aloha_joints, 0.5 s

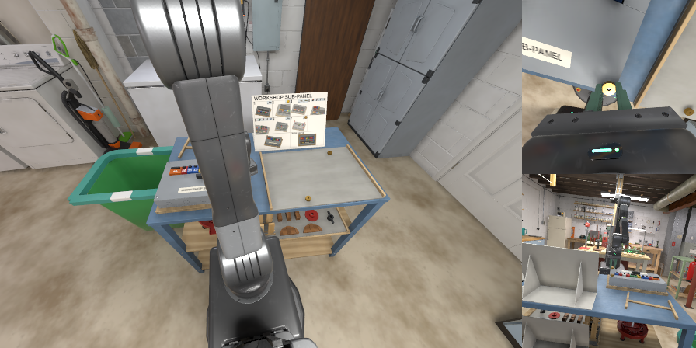R joints -7 21 119 0 40 168, 364 -26 96, 0 0 -100, 33 -95 0, 23. Torso joints 457. Camera -91 -14 667, 66 -12 -74, -18 -98 0
[-0.129, 0.362, 2.080, 0.004, 0.704, 2.936, 0.21, 0.457]

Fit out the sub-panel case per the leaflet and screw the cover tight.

[-0.130, 0.361, 2.080, 0.004, 0.705, 2.911, 0.35, 0.457]
